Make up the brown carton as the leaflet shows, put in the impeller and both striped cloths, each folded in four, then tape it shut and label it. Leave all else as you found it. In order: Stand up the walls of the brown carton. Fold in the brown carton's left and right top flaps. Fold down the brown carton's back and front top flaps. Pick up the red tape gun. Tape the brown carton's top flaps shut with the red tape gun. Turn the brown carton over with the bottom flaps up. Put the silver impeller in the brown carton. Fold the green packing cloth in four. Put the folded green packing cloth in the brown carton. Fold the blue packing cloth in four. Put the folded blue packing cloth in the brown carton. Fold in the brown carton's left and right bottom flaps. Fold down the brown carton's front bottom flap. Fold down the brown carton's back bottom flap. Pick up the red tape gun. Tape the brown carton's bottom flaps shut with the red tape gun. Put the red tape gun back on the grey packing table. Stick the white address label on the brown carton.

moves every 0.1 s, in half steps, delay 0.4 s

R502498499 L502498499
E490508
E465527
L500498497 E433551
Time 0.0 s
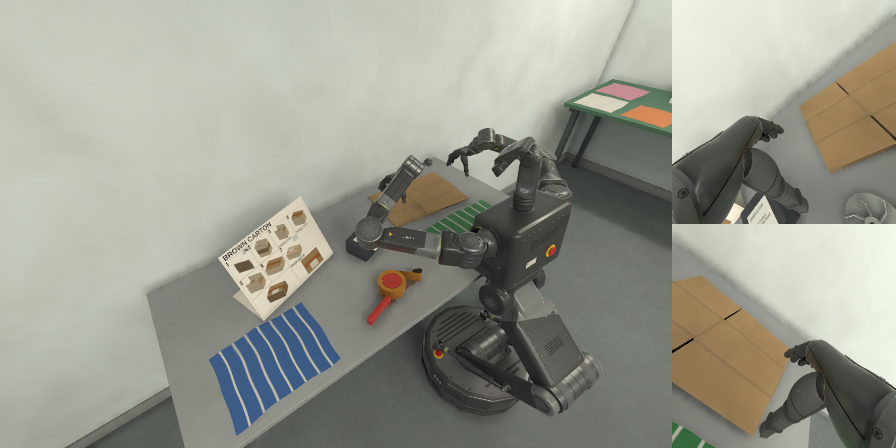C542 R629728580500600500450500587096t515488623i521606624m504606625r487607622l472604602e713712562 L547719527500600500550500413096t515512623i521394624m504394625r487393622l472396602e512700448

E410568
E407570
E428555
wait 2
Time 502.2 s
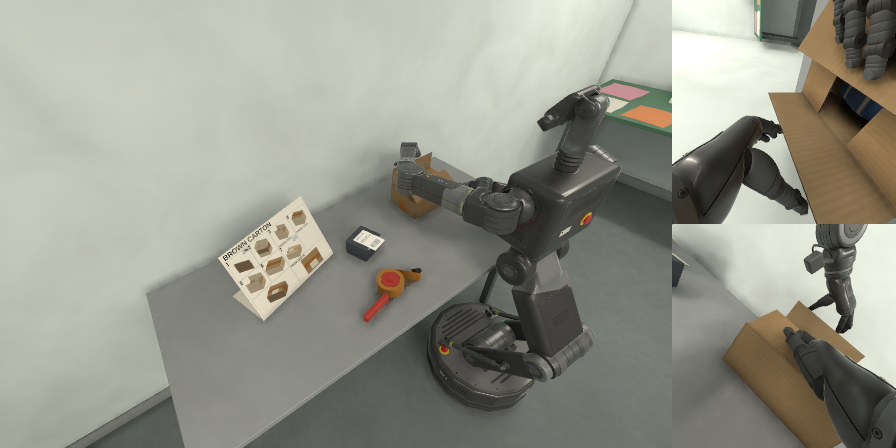C542 R603752552465590525430457557029t555604574i527644597m505653603r482645597l460623585e713736517 L570723601462571560415500447096t515513623i521394624m504393625r487394621l471395602e551672486

R501518498495500497500m499499499
R501516498495500497500m499499499
R501516498m500499498
R501512498496500495500m499500497
Rr500499501
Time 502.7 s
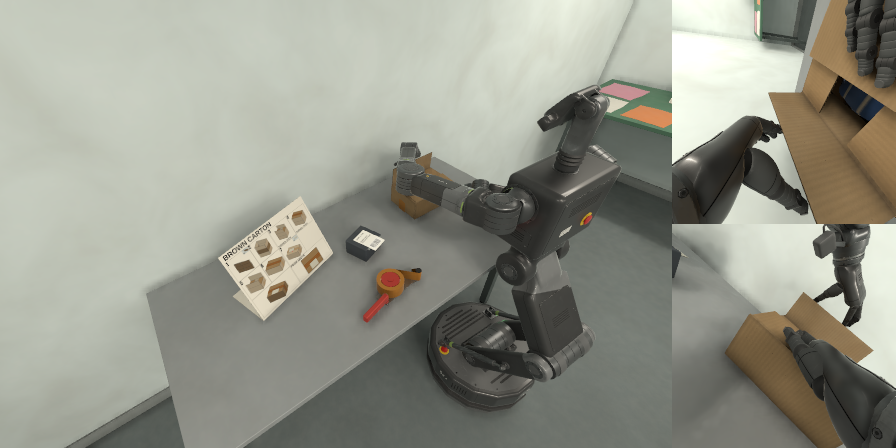C542 R602757553468592523430461559029t555604574i527644597m504653602r482645597l460623585e711737516 L570723600462571560415500447096t515513623i521394624m504393625r487394621l471395602e551672486

Ri500499501m499499498
Rr500498503
Ri500498502m500499501r500497503
Rr500497504l500499501 L502498497
Ri500498503m501499504 L505500491
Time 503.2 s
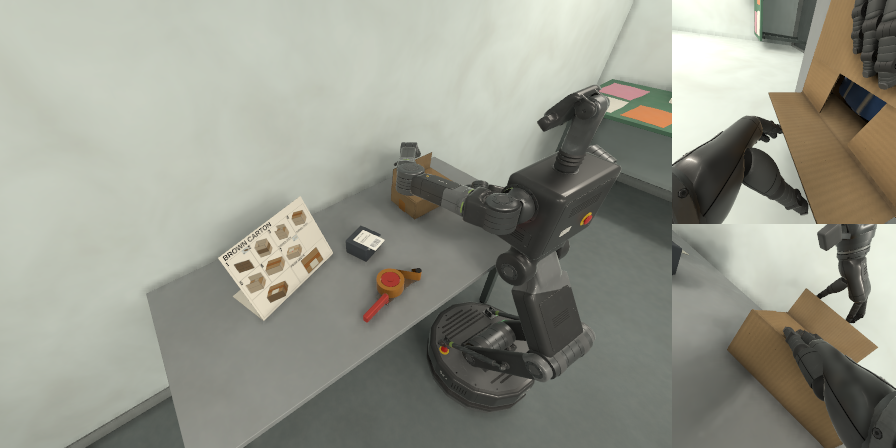C542 R602759553468592522430462560030t555604574i527645596m504655598r483646595l460623585e711737516 L570723601462571560415500447096t515513623i521394624m504393625r487394621l471395602e551672486

Ri500498503r499496505 L507502488
Rl500499502 L508502486
Ri500498502m500499503 L505502487
Ri500498502m500498503 L507500488e493490496
Rr500496504l499500500 L507500488e495486497
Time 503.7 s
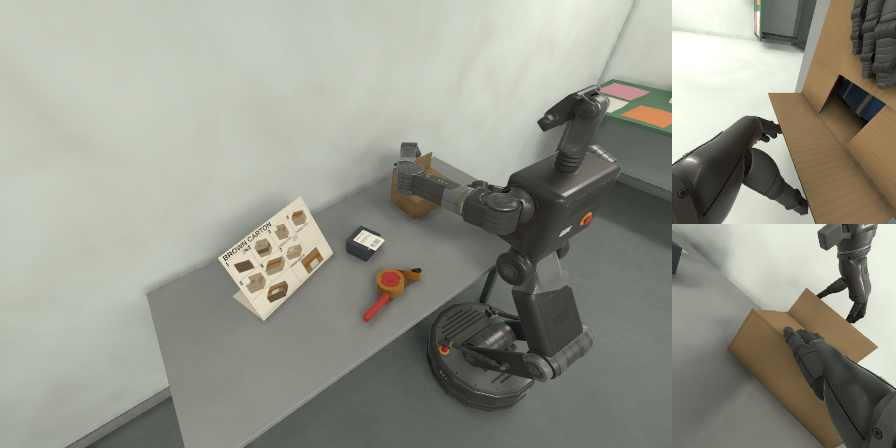C542 R602759553469592522430462560030t555604574i527644595m504654598r483647595l460623585e711737516 L570723600462571560415500447096t515513623i521394624m504393625r487394621l471395602e551672486

Ri500498502m501497504 L508500486498502499500
L508500486497502498500i502500500
R502506497i500498502r499496504 L508502486
Rm500497504l501500499 L509500484494500499500
L509502484494500499500i503500500
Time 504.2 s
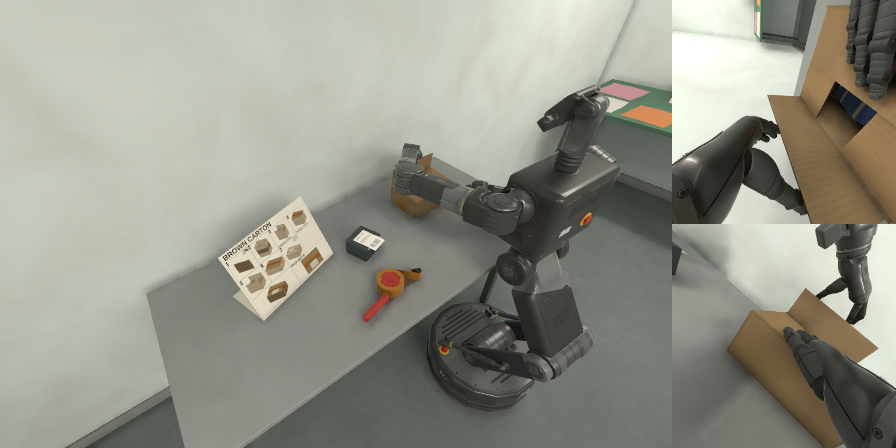C542 R602759553468592522430461560030t555604574i527644596m504654600r482646597l460623586e711737516 L571724597462571560416500446096t515513623i520394624m504393625r487394621l471395602e549670484

Rm500498503r500496505l501500500 L511502485495500497500
L512504484495502497500
Rm500497504 L512504484493502496500i504499500
L512506484493502496500
L513506482493502496500i504499499
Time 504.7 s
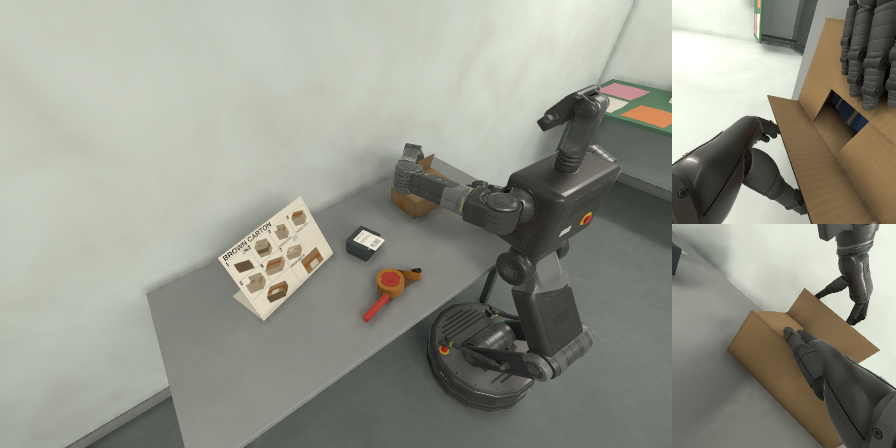C542 R601759553468592522430461560030t555604574i527643597m504654601r482645597l460623585e711737516 L573724595464574557416500446096t515512623i520395624m504393625r487394621l471395602e548669484

L513508482493502496500
Rm500497503 L513508482493502496500
Ri499499502 L513508482493502496500i503500500
L512506484494502499500i503502501
Rm501497502r499496504 L509504489496502500500i503504502
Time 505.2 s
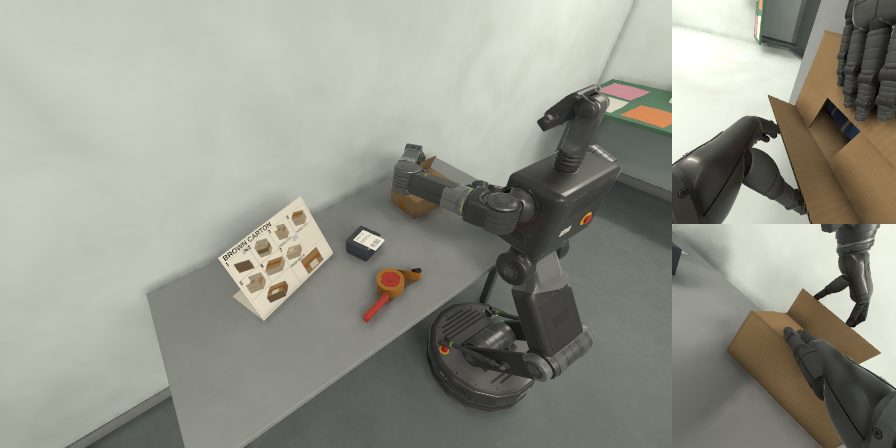C542 R602759553468592522430461560029t555604574i527643597m504654601r482645597l461623585e711737516 L575725592466577554416501446096t515512623i521395624m504393625r487394621l471395602e547669483

Ri500499501m501497503 Li502505502
Rm500496503 Li502506502
Rm500496504 Li502507502
hold
Rm500498503 L503506490497502498500i502506501
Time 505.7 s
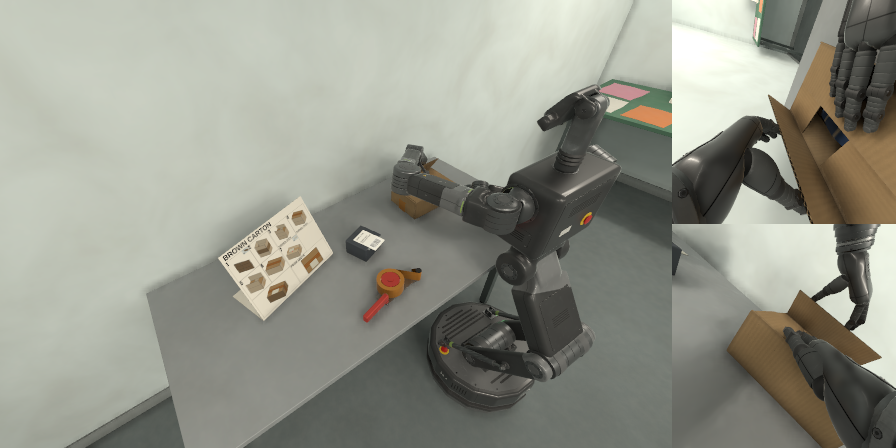C542 R602759553468592522430461560029t555604574i527643597m504654601r482645597l461623585e711737516 L577727589468581550416500446096t515512623i521397625m504393625r487394621l471395602e547669482

Rr499495505 L505510487493502496500i502505501
Ri500499501m500497504 L506512485491502495500i502505501
Rm500496505 L504512484490502497500i502503501
L506512485489502496500
L506514485487502495500
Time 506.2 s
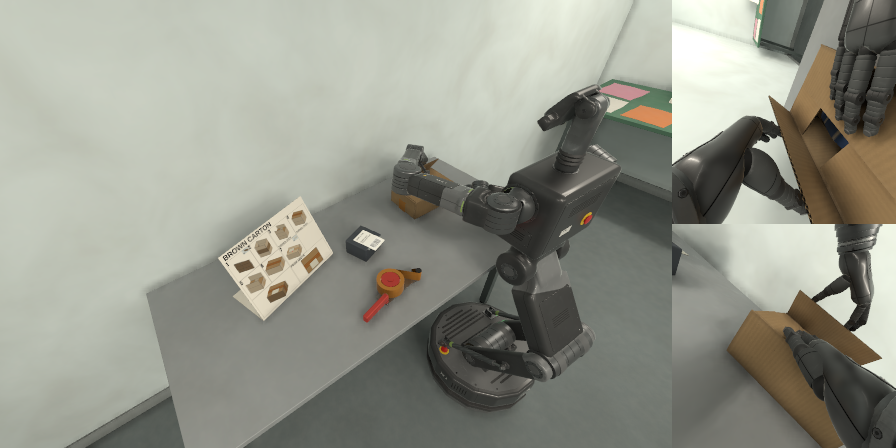C542 R602759553468592522430461560029t555604574i527643597m504654601r482645597l461623585e711737516 L578728588469582549416501446096t515512623i521402626m504393625r487394621l471395602e547669482

L506514485486502492500i502505501
Rm500496504r500495505 L506514485484502491500
Ri500499500 L508514486486502492500i503504501
L508514486487502495500
Rr500495506 L509516484487502495500i504504501
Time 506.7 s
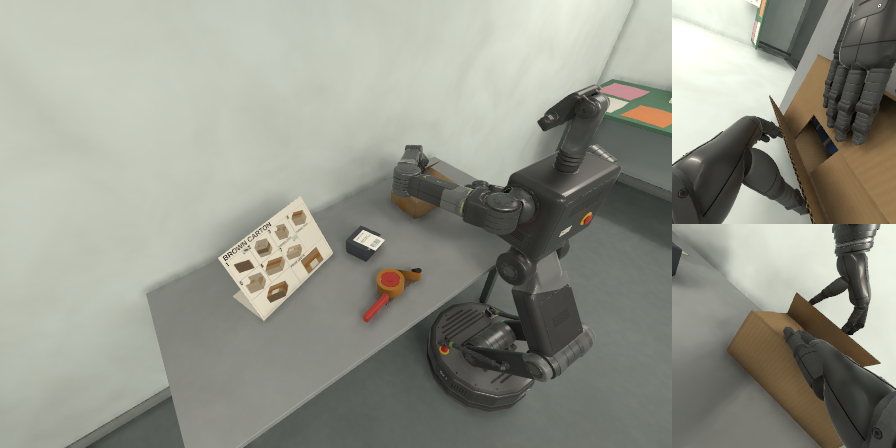C542 R602759553468592522430461560029t555604574i527643597m504654602r482645597l461623585e711737516 L579730586474587542416501446096t515513623i520403626m504393625r487394621l471395602e547671482

L509516484487502495500
Ri500501500m500496504 L506518485487502495500i505503501
Ri500500501r500496505 L504518489487502495500
Ri500500501m500496505 L506518490490502494500
Ri500500501m500495505r499496504 L506518490490502494500i505501500
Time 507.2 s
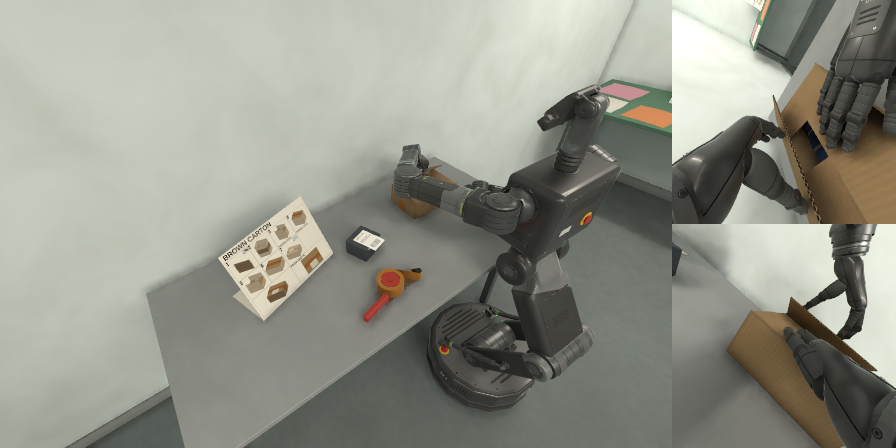C542 R602759553468592522430461560029t555604574i527643597m504653602r482644598l461623585e711737516 L581733583480592533416501446096t515513623i519404626m504393625r487394621l471395602e548673483

Rm500496505r499496504 L505520491489504496500e511506509
Ri500499500 L504520493489504496500i504500500
Ri500499500 L503520495489502496500i503502501
Rr500496504 L504518493490500497500i502502501
L503516495492502498500i502501500
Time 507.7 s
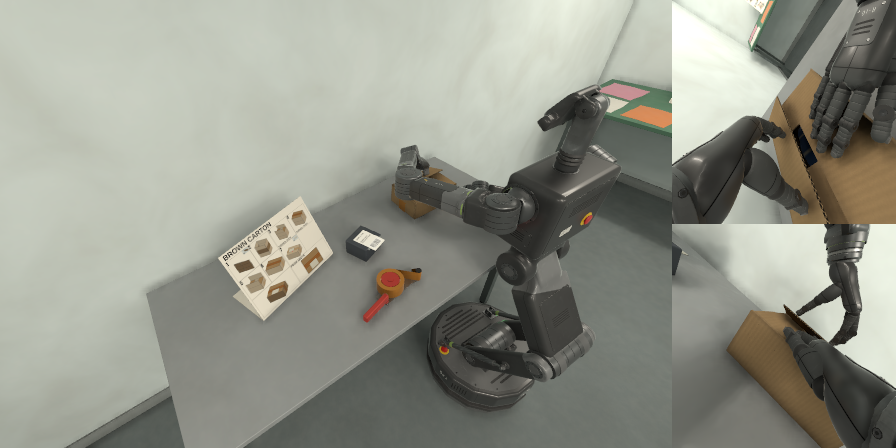C542 R602759553468592523430461560029t555604574i527644597m504653602r482645598l461623585e711737516 L582737581485595526416501446096t515513623i522404627m504393625r487394621l471395602e550676484

Ri500501500 L502514497i502499499
L501512498i501498499
L501510498i501500500
Ri500499501 Li500502501
hold
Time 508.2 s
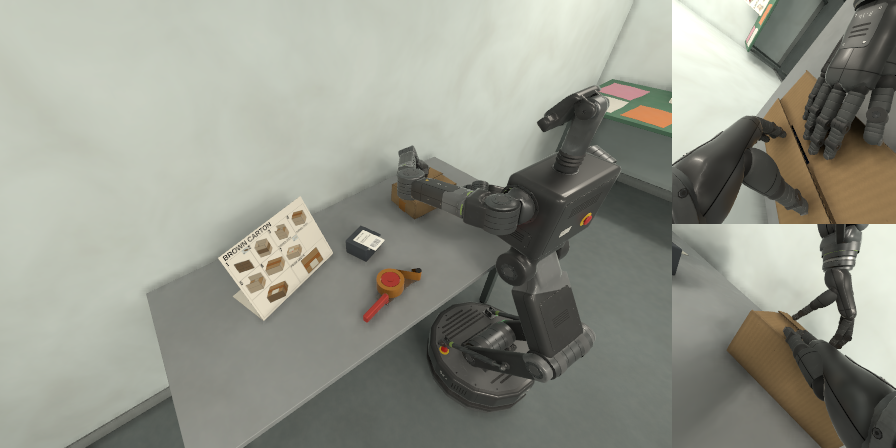C542 R602759553468592522430461560029t555604574i527643597m504654602r482645598l461623585e711738516 L582740580488597520416501446096t515513623i522403627m504393625r487394621l471395602e552678486

hold
R503502499 L500506500i500499499
R504496497497500496500 L500508500
R504492497499500497500 L500508500i500499500
R503492499500500500500 L500508500
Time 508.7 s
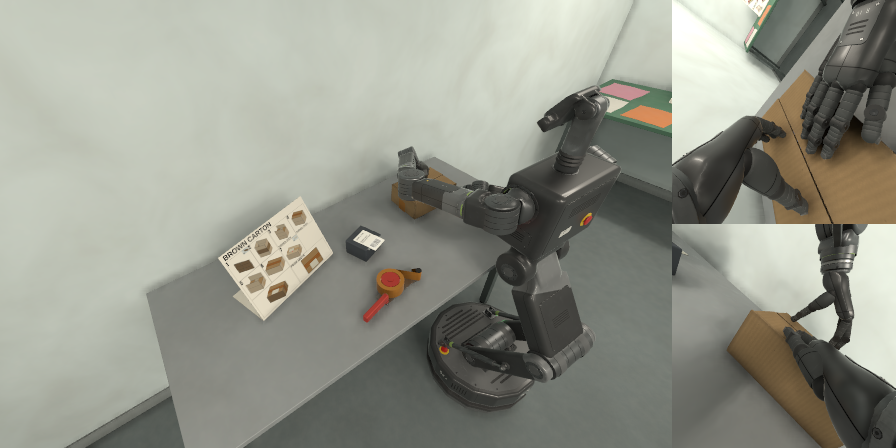C542 R602759553468592522430461560029t555604574i527644597m504654602r482645598l461623585e711738516 L582741580489597519415501447096t515513623i522403627m504393625r487394621l471395602e553679486

R500494504r500498502 Li499499500
R496498511500500500500m500497502
R493502517m500497502r500499501 L500508500
R492502518500502500500
R491502516500500500500m499497502
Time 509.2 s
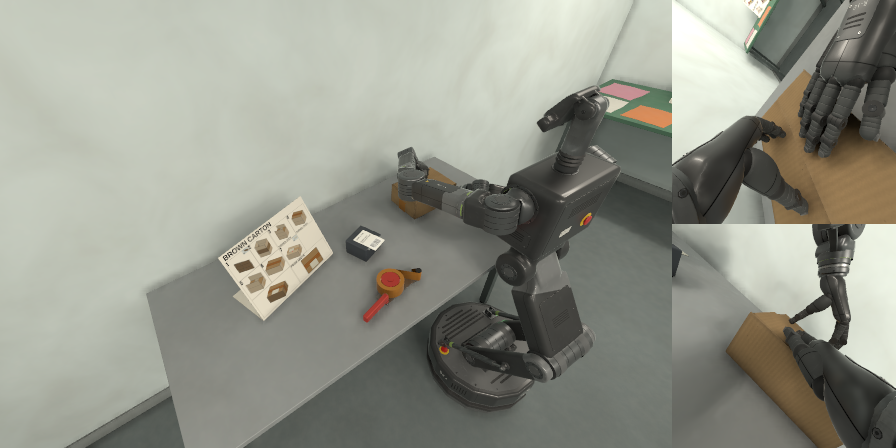C542 R602757553468592523430461560029t555604574i527644597m504652603r482643599l461623585e711737516 L582742580489597520415501447096t515513623i522403627m504393625r487394621l471395602e553679486

R492504514500500500500
R492504514500500500500m499498502r499500500e494492510
R492504514m499499502r500501499
R491502516500500500500
R492504514500500500500r500501499
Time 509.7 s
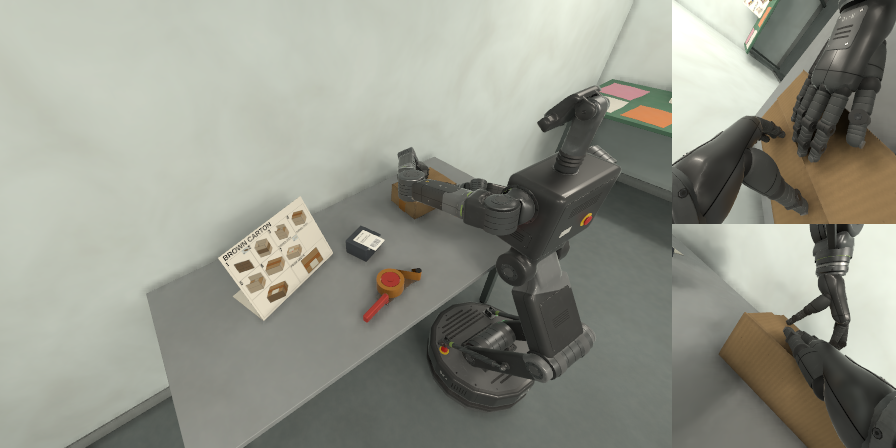C542 R600757556468591524430460559028t555604574i527644597m505650604r483643600l461623585e710737517 L582742580489597520415501447096t515513623i521403626m504393625r487394621l471395602e553679486

R496506507m499498502r500501499
R501510503i500501499m500499502
R502514501498500499500m500499501
R500514500i500501499m500500501
Rm499500500l499500500
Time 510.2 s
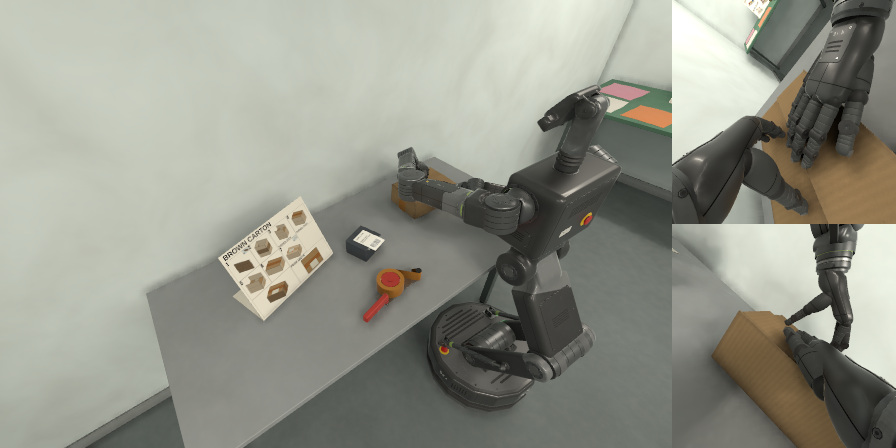C542 R598758560467591525431459559028t555604574i527644597m504651604r482644598l461623585e708736519 L582742580490597520415501447096t515513623i521403626m504393625r487394621l471395602e553679486

R501508498i500499500m500500501
Ri500499501m500499501 Li501500500
Ri500499500m500499501l500499500
Ri500497503m500498502
Ri500498502m500494506l500499501 L500506500i500501500
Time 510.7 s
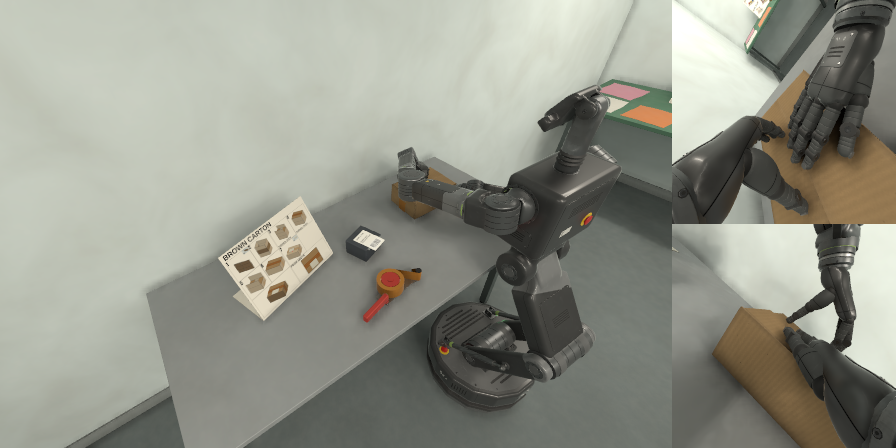C542 R598760560466591525431458559031t555604574i527646595m504654601r482645597l460624584e708736518 L582742580489597520415501447096t515513623i520403626m504393625r487394621l471395602e553679486

Rm500498501 L497492498
Ri500499502m500495505r500499501 L493472496
Ri500500501 L489454496
Rm500499499 L489444491i500495499
Rm500500499 L476448477501494498500i500493499
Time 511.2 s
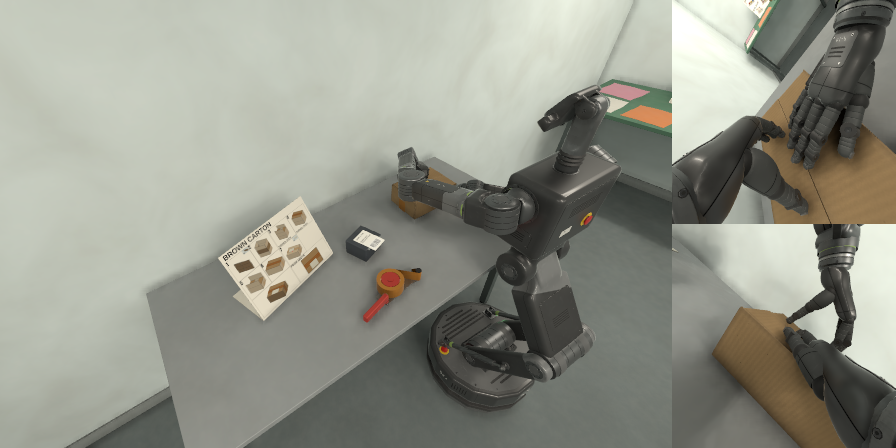C542 R598759560466591526431458559029t555604574i527644596m504653603r482645597l460623585e708736518 L582742580489597520415501447096t515513623i520403626m504393625r487394621l471395602e553679486

Rm500500498 L463450461498490495500i500493498e451468456
Ri500501499m500499499 L449452448498486492500i500496499e442470444
Rm500495503 L446452445499486490500e443470438
Rm500500498 L446454445499486490500
Ri500499501m500498499 L448454446499486490500
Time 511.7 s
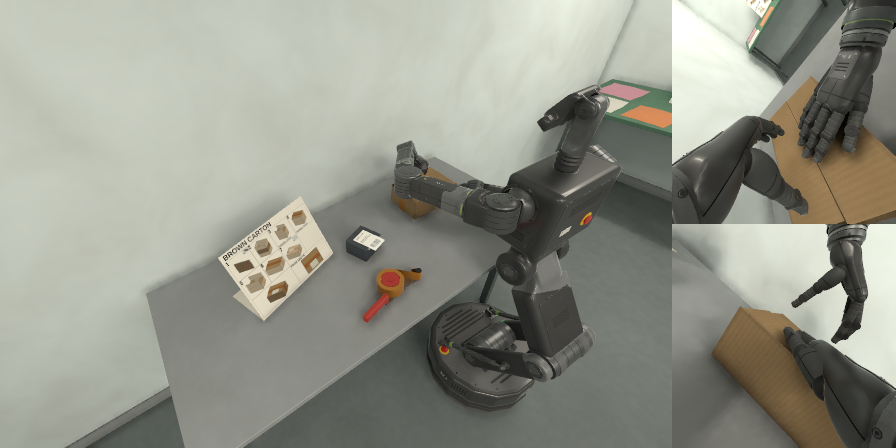C542 R598760560466590526431457558030t555604574i527644597m505654602r482645597l460622585e708736518 L579732577488597519416501445096t515513623i521397625m504393625r487394621l471395602e549674484

Rm500501497l500500501 L450454446497486489500
Rm500500499 L450454446497486489500
Ri500499501m500500501r500498503 L450466438498482487500
Ri499498501m500501500l500499501 L451484424497478485500e461492414
Ri499498502m500499502r500497504 L450496414496472482500e462496396
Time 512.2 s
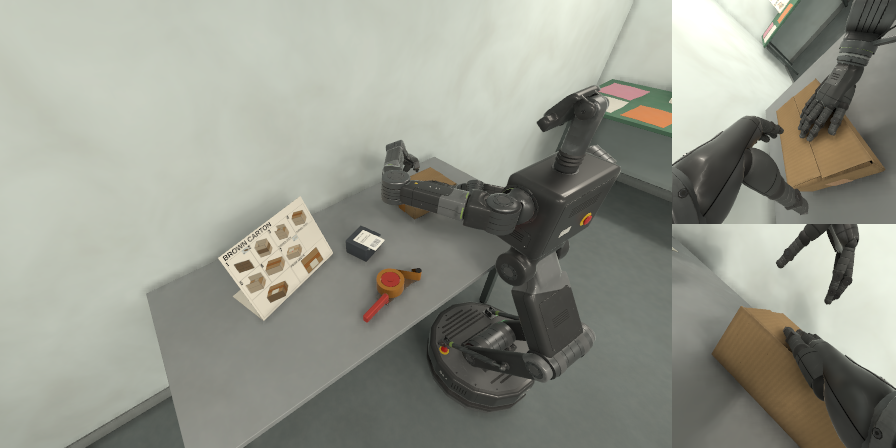C542 R598760560466591526431458559030t555604574i527645595m504654599r482646596l460623584e708737518 L566721564494598517424507436096t515513623i521394624m504393625r487394621l471395602e536667469

Ri499496503m500497504r500498503 L449498412496472479500e468500397
Ri500497503l501500500 L451502412496472479500e476506397
Ri500497503m500499503l500499500 L451502412496472479500e482506393
Ri500497504r501496504l501499501 L451498415496470479500e489506397
Rr501497503l500498502 L451498412496470479500e495502399
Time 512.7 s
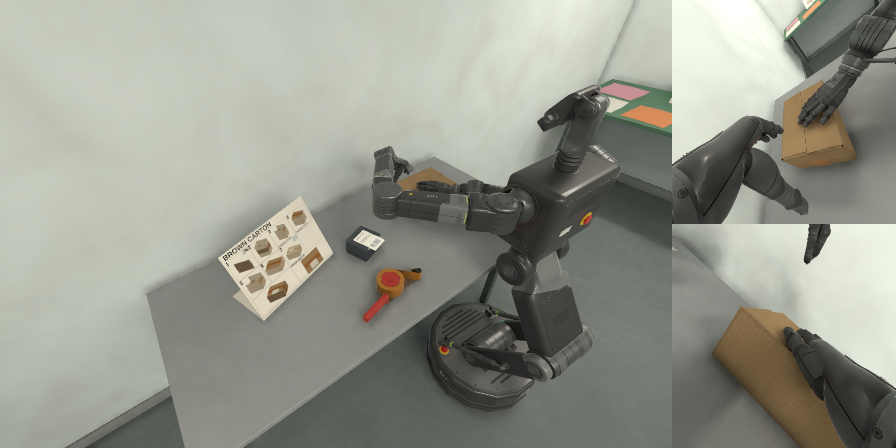C542 R598760560466591526431458559031t555604574i527645594m504655599r482646596l460624584e708736518 L554716547503599515438514423096t515513623i521394624m504393625r487394621l471395602e527665449

L451498413496472479500
Ri500496504m500497503r501496504 L452498413496472482500
Ri500496504 L452500413495472481500
Ri500496505l501498502 L452500413496472479500
L465506416496472479500
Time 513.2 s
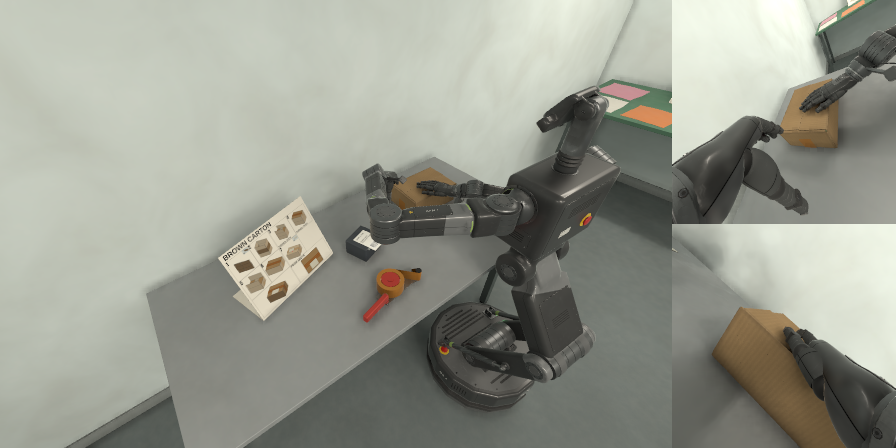C542 R598760560466590526431458559030t555604574i526644595m504655601r482646597l460623584e708737518 L542716526517597515462521410096t515513623i521394624m504393625r487394621l471395602e523666424

L481514420496472482500
Ri500497503l500500501 L493520423496474482500
Ri500498503 L497520425496474482500
L495520424496474482500
Ri501498503 L495520424496474482500
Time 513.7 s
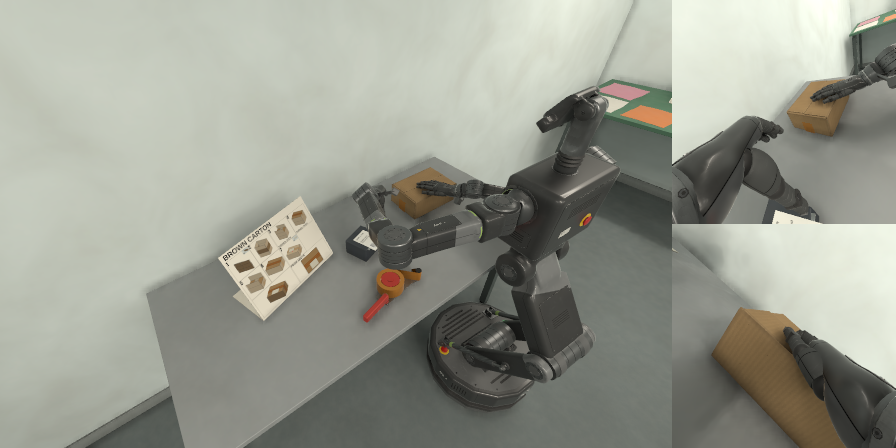C542 R598759560466591526431458559029t555604574i526643597m504654602r482644598l460622586e708737519 L531717504530594518488522403096t515513623i521394624m504393625r487394621l471395602e526667400

Ri501499502 L494522425496474482500
Ri501498502l500499501 L495522424496474482500
L497520425496474482500
L495520424496474482500
Rl500500499 L496522426496474482500
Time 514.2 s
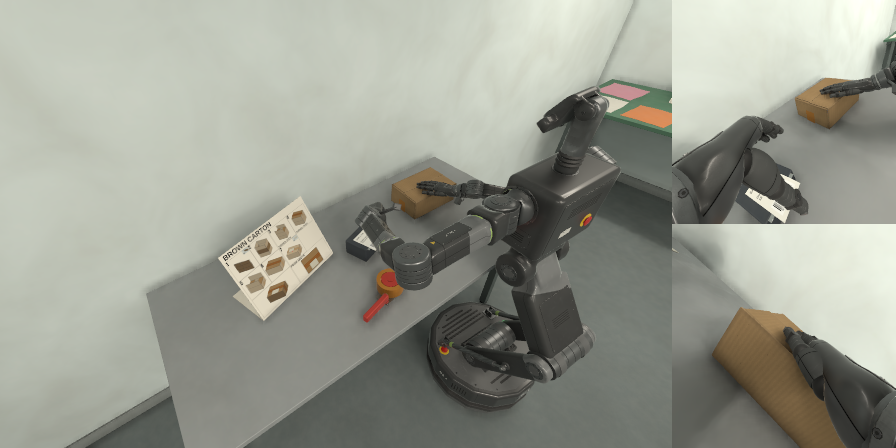C542 R598759560466591526431458559029t555604574i527643597m504654602r482644598l460622586e708737519 L530722486539589523513520403096t515513623i521394624m504393625r487394621l471395602e534665382

Ri501499500 L494524425496474482500
Ri501500500r500498503l500501498 L501532429496474482500
Ri501500499l500501499 L509542434496476482500
Ri501500499m500498503 L516550435495478484500e548522460
Ri501500499r500498502 L517554436497478485500
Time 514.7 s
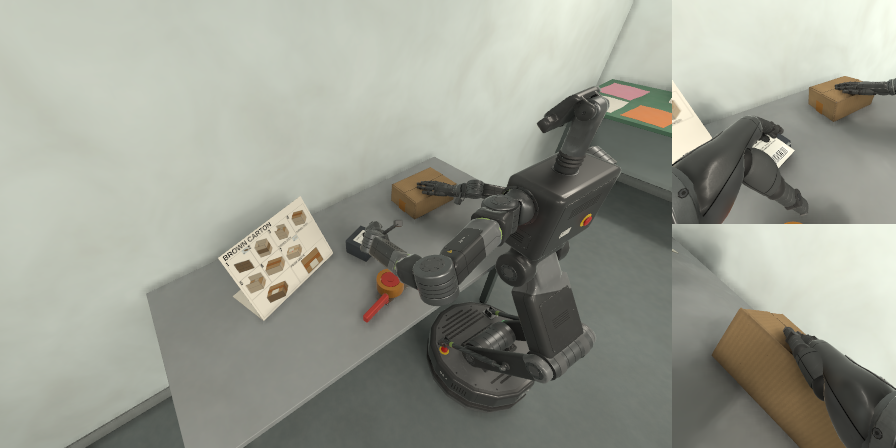C542 R598759560466590526431457559029t555604574i527642599m504653602r483644598l460621586e708737519 L529727467546583531537513408096t515513623i521394624m504393625r487394621l471395602e546662367

Ri501500499r500499501 L518554439497478485500
Ri501500498r500499502 L518554439497478485500e551530467
Ri501501497m501497503r500498502 L512536458497484489500e539526476
Ri501502496r500498502 L506516481e521518487
R502508501i501503495r500499501
